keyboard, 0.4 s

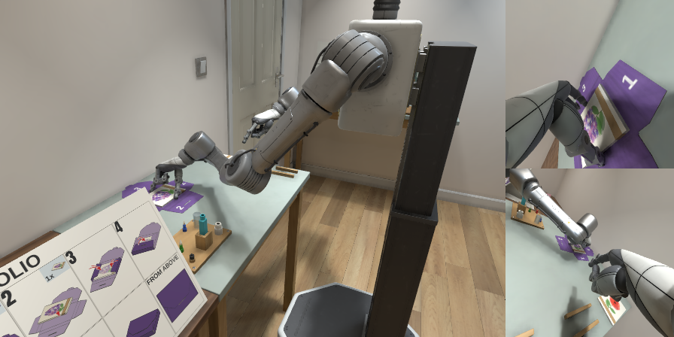R 26 463 1286, -23 97 -9, -91 -24 -33, 0, tips 27 86 102, 31 119 131, 5 43 70, -11 41 63. L -326 585 1065, -23 86 -46, 92 4 -39, 67, tips 9 7 133, 15 -104 135, 6 -48 70, -11 -46 62. Base. Camera 1398, 0 41 91, 100 -1 0

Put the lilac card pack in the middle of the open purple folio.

L> f4 x15
